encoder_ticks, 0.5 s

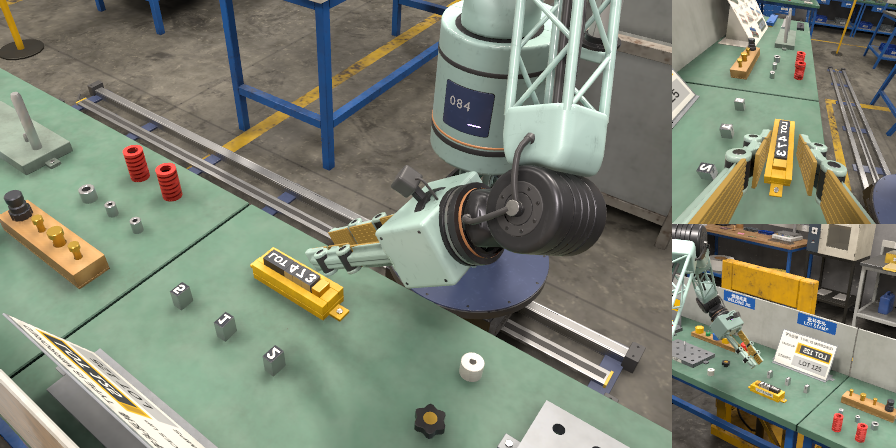R joints -28 54 85 -46 78 -36, 820 156 140, 1 -80 -60, -100 -1 0, 40. Torso joints 147. Camera 1288 555 735, -57 -48 -67, -63 78 -3
1725,2663,3014,1523,2933,1635,40,147

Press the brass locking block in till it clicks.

1719,2652,3002,1530,2955,1621,60,147
